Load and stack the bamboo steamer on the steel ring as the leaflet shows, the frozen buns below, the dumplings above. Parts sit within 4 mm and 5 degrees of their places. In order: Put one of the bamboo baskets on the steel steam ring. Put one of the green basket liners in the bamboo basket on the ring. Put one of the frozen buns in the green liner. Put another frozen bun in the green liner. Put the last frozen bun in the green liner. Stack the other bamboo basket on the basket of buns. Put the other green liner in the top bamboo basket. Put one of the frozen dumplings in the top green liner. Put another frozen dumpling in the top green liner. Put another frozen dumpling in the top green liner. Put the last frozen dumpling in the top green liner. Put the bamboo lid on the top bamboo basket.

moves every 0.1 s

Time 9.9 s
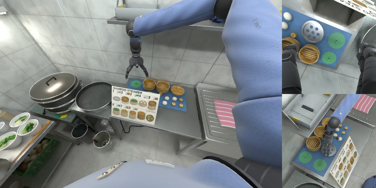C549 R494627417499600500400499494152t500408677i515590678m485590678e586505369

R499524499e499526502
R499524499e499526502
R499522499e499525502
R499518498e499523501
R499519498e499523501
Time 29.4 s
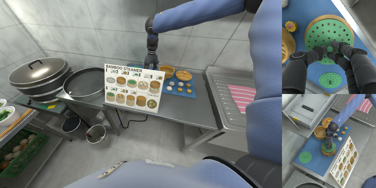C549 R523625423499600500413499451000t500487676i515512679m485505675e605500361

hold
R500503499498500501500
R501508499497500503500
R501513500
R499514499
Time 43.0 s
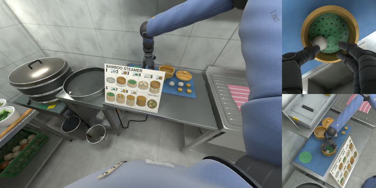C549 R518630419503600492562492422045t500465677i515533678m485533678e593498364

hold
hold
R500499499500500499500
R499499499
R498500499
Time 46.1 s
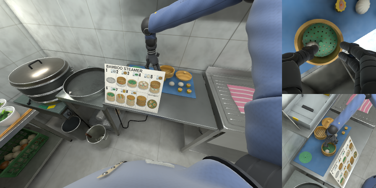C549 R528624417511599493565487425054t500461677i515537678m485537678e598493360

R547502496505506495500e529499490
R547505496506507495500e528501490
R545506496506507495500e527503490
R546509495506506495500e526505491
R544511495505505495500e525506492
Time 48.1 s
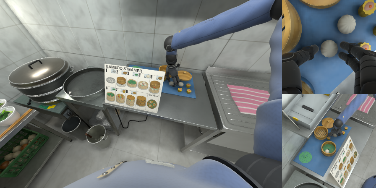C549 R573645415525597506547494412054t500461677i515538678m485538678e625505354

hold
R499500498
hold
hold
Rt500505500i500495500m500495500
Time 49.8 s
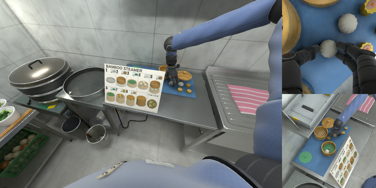C549 R573645415524597507547494412039t500466676i515527677m485529677e626506354

R499488498
R494477500501500499500
R485467502502499499500m500491498
R474464505504497498500
R466468508505496496500
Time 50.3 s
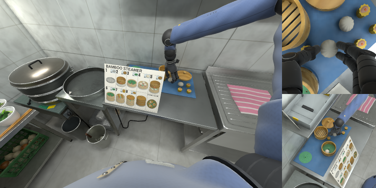C549 R567633416525596510549497413039t500467676i515527678m485529678e623499353

R459473510505496495500e460483512
R455480510506496495500e456486514
R453484510506496495500e454489514
R454488510506496496500e453494514
R454492510506496496500e453497513
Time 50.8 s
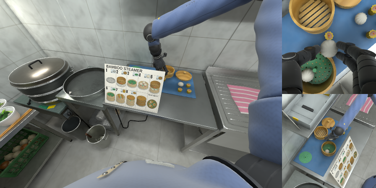C549 R544623422532592523555501417039t500467676i515527678m485529678e599491359

R456498509505497497500e447492510
R464503507504498498500e451491506
R477507504502498498500e469500506
R489507501501499499500
R496503500
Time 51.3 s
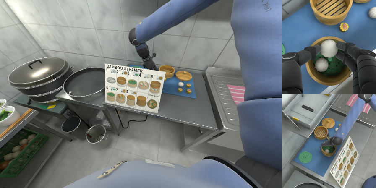C549 R529626426536589529558503419039t500467676i515527678m485529678e579489363

hold
hold
hold
hold
R499506499
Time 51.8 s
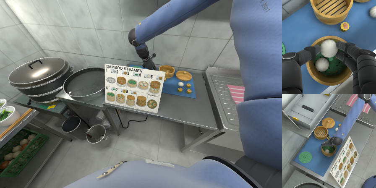C549 R528626426535589529558503419039t500467676i515527678m485529678e579489363

R499514498
R499519498
R499520499
R499518499
R500516499
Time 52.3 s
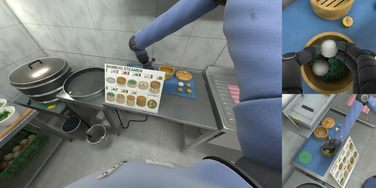C549 R528636426536589529558503419039t500467676i515527678m485529678e577496366

R500510500
R500506499
hold
hold
hold
Rt500506499i500496499m500495499
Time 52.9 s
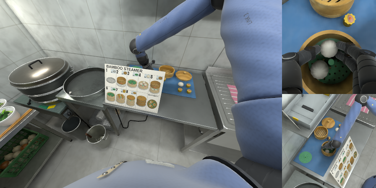C549 R529639426535589529558503419039t500467676i515527678m485529678e577498367

Rt500501500i500499500m500500501
Rt500499500i500502500m500502500
Rt500498500i500503500m500503500
Ri500502500
hold
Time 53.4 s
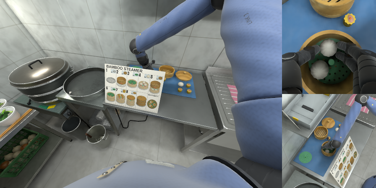C549 R529639426535589529558503419043t500465677i515530678m485530677e577498367

hold
R499497499m500503501
Rt500499499
Rt500500499i500503500m500503500
Rt500501500m500501500
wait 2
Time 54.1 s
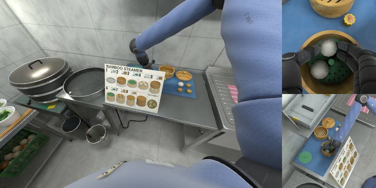C549 R529639426535589529558503419046t500465676i515533678m485533678e577498367

R498491498i500501500e500495498
R497482496e500489495
R496473495e503485493
R500469494500503502500e509485492
R518473494500512506500
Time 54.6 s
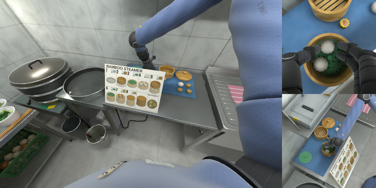C549 R529628424534590528555505417046t500465676i515533678m485533678e579491364

R537481493501520509500
R545491493500525511500
R541496494499526511500
R536498494499527510500e544511490
R533499494499527508500
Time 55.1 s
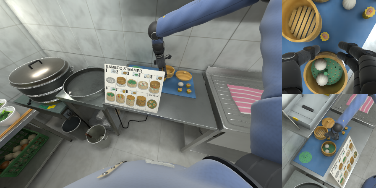C549 R550625421525596513509511401046t500465676i515533678m485533678e606492357

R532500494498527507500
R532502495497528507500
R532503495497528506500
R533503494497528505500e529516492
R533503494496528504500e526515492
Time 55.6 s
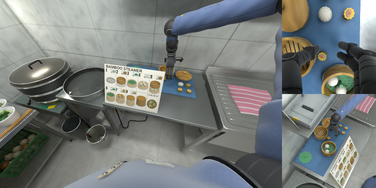C549 R569627418516599497456504410046t500465676i515533678m485533678e625500352

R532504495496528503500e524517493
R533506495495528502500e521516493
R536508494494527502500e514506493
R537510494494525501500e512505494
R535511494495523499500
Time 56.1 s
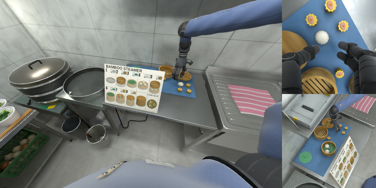C549 R588631415506598480418494443046t500465676i515533678m485533678e636505347

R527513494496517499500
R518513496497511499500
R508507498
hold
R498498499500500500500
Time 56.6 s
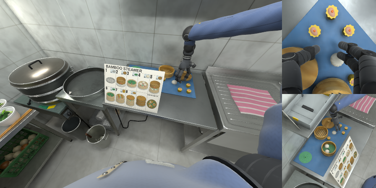C549 R595636414504597476411493456046t500465676i515533678m485533678e640510346

hold
hold
R487499505t500496500i500504500m500504500
R474498512
R469498515500500499500
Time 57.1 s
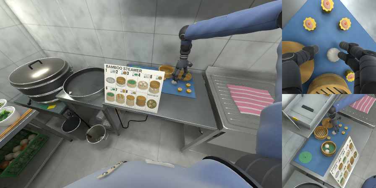C549 R588636418504597476410492456052t500462676i515536678m485536678e636511350

R471499513e473502518
R482506507m500501500
R494512501
R500516498
R500516499
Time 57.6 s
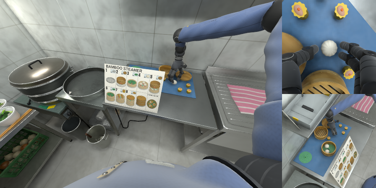C549 R582641421504597475410493456053t500461676i515537678m485537678e629513355

R499512499
R498507499
R499502499
hold
hold
hold
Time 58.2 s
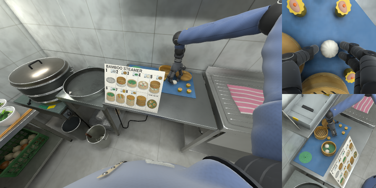C549 R582645421504597476410493456053t500462676i515537678m485537678e629516356

Rt500503500i500496500m500496500
Rt500504500i500495500m500495500
Rm500495500
Rt500504500i500495500m500495500
Rt500504500i500496500m500495500
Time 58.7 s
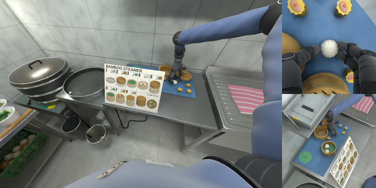C549 R582645421504597476410493456045t500464676i515531678m485531678e629516356

Rt500504500i500496500m500495500
R498499498500500500500t500505500i500496500m500501500
Rt500499500i500496500m500501500
Rt500501500i500501500m500499500
Rt500505499i500497499m500495499
Rt500510497i500494498m500492498
Rt500514497i500491498m500490498
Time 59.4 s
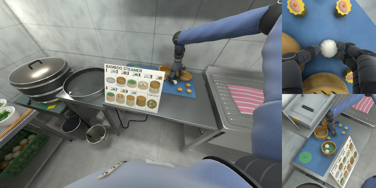C549 R582645421505597476410493456040t500466676i515527678m485529678e629516356

R499498499m500491498
R499492499t500512497
R497483498500501500500
R489472498499502499500t500508498i500494498m500493498e491487501
R480466497498503499500e480482506
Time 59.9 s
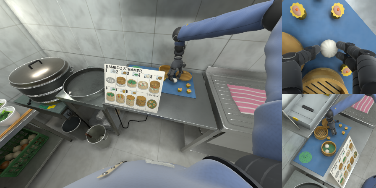C549 R580639420504597476410493458039t500466676i515527678m485529678e628512355

R468468496496505498500e467475509
R461473496495506497500e459479513
R456478495495506497500t500510498i500493499m500492498e453480514
R455483495495507497500t500511497i500492498m500491497e454486514
R454485495495507497500t500512497e452489514
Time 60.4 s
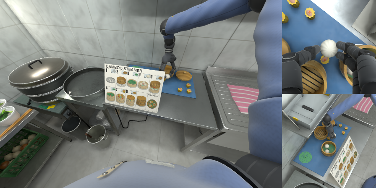C549 R557625418506594466405495470039t500466676i515527678m485529678e609500360

R453488494495507497500e450490513
R453491494495506497500m500491498e452496513
R452494494495506497500e449497512
R454498494496506497500e453501511
R460502495497504498500t500510497e463509510
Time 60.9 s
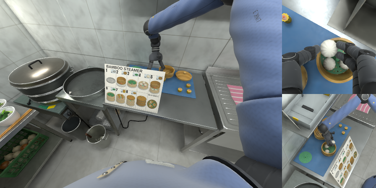C549 R533623415507590458402499481039t500467676i515527678m485529678e584495365

R472506496498503499500t500509498i500494498m500492498
R483508497499502499500t500508498m500493498
R492505498
hold
hold
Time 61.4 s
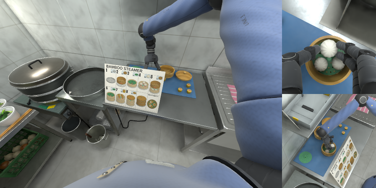C549 R526626414507590456401500483039t500466677i515527678m485529678e577499367

Rt500510497i500493498m500492498
R499500499t500512497i500492498m500491498
R498506498
R498513497499500501500
R499519498t500509497i500493498m500492498
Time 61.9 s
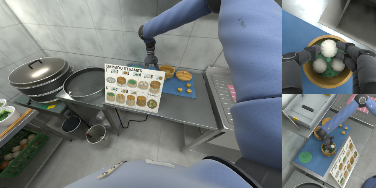C549 R526630414507589455402499483039t500467676i515527678m485529678e577501368

R500521499500500500500t500508498i500494498m500493498
R500519498
R499515498t500509498m500492498
R499510497t500510497i500493498m500491498
R499506498t500512497i500492498
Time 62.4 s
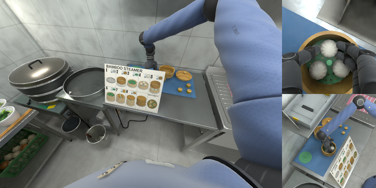C549 R526639413507589455402499483039t500466676i515527677m485529678e578508371

hold
R499499499
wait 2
Rt500506499i500496499m500495499
Rt500499500i500499500m500499500
Rt500499500i500502500m500502500
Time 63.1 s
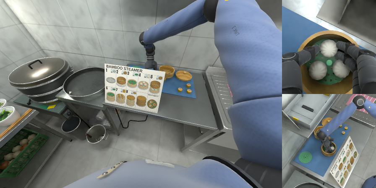C549 R526639414507589456402499483040t500465677i515527678m485529678e578509371

Rt500499500m500503500
Ri500502500
Rt500501500
hold
R499497498
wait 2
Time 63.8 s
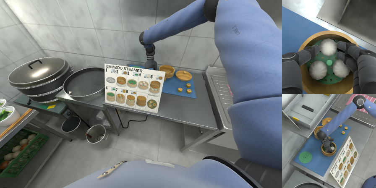C549 R526639413507589456401499483043t500465677i515529678m485531678e578508371

R499498499i500501500
hold
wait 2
R499491500
R498484502i500501500e492491498
R497479502503503499500i500503500m500502500
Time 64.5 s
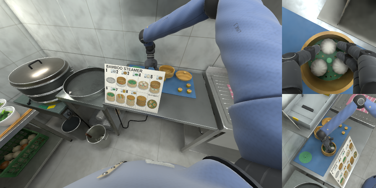C549 R526635414507590456401499483043t500465677i515530678m485532678e577506370

R496479501505507498500
R497486499510513498500
R496494498515520497500
R496498496516523498500i500501500
R495498496516523500500e547506489
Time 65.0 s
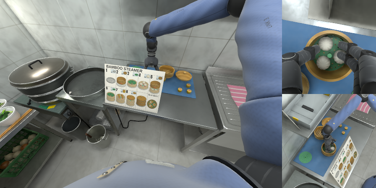C549 R524630415500597477401504516045t500465677i515533678m485533678e596504365

R495498496516524502500e544507488
R494498496515524503500
R495499496514523504500
R496499496512520504500
R496500497509515504500
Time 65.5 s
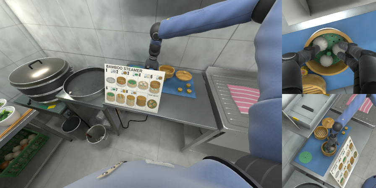C549 R521630414490599504416490554046t500465677i515533678m485533678e616507360

R496500497507511503500
R497500498504506502500
hold
hold
hold
hold
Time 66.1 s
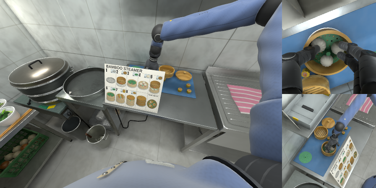C549 R520630414488599509421485560046t500465677i515533678m485533678e620509358

R501503499
R502507500499500500500e499504502
R501507500
R499503500
R499502499
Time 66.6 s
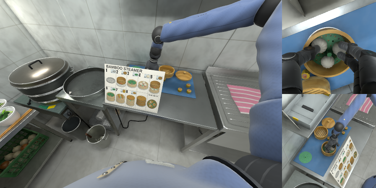C549 R521633415489599508421486560045t500466676i515533678m485533678e620510359

Rt500499500
hold
hold
R498501500
Rt500498501
hold
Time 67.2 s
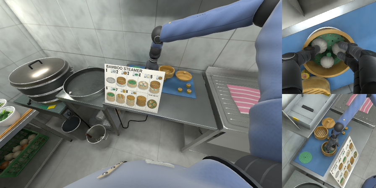C549 R521633415489599508421486560045t500465676i515533678m485533678e619510359

hold
R499498499
R499493499
R499486499t500499501
R499481498t500501500
R499486498
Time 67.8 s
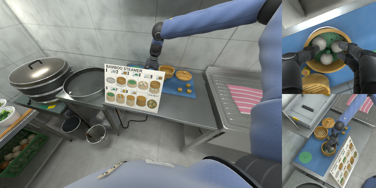C549 R521629415488599508421486560047t500464677i515533678m485533678e620508358

hold
hold
R499499500
hold
hold
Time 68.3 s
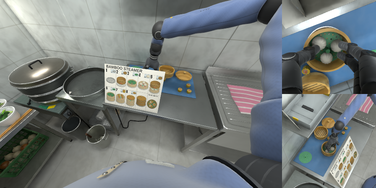C549 R521627415488599508421486560046t500465677i515533678m485533678e620507358

R507498505500499500500t500492500i500509500m500508500
R516497513500498499500t500483500i500517500m500517500
R525497521500496498500t500477500i500524500m500524500e504498497
R530497526499494497500t500474500i500526500m500526500e501496498
R534496529499492497500t500476500i500527500m500525500e500498499
